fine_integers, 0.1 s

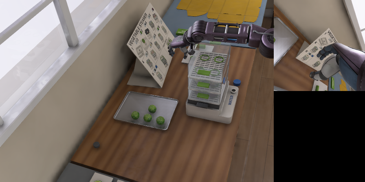R 693 -318 246, 8 -24 -97, 100 1 8, 45, tips 13 10 104, 20 68 105, 5 68 105, -9 34 55, -18 33 49. Base. Camera 213 664 1057, 45 -59 -67, -85 -50 -13
69336,-31839,24641,20543,20617,-1631,4532,1292,1004,10447,2003,6820,10523,543,6771,10541,-851,3400,5525,-1823,3313,4901,0,0,0

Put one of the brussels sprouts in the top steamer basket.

69372,-31973,24574,20550,20623,-1634,4525,1300,1013,10449,2001,6853,10543,540,6786,10545,-854,3400,5532,-1788,3321,4866,-48,389,1
